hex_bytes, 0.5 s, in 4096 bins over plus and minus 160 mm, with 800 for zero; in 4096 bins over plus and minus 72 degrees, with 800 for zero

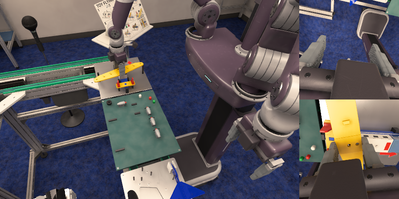R -134 645 769, 0 100 0, -54 1 84, 51. L 256 451 215, 0 100 0, -32 0 95, 94. Base. Camera 1685, 2 75 66, 100 -3 0

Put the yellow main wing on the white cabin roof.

6BBA358018018069569267FE8057FE800800800000800800800
